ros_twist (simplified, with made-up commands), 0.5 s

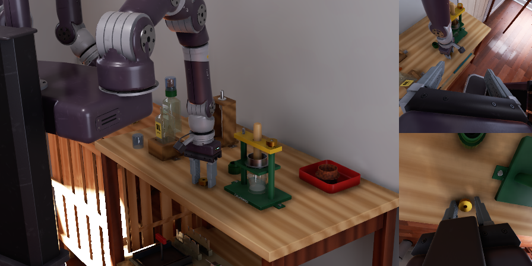R 420 -132 14, 2 0 -100, 1 -100 0, 42. L 281 8 285, 17 -66 -73, -98 -18 -7, 94. Base. Camera -990 -1099 813, 77 53 -36, 56 -83 -3

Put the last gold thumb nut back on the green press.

right_twist: {linear: {x: -0.001, y: 0.000, z: -0.002}, angular: {x: 0.00, y: 0.00, z: 0.00}}
right_gripper: {position: 0.000}
left_twist: {linear: {x: 0.000, y: 0.000, z: 0.000}, angular: {x: 0.00, y: 0.00, z: 0.00}}
left_gripper: {position: 0.094}
cmd_vel: {linear: {x: 0.000, y: 0.000}, angular: {z: 0.000}}
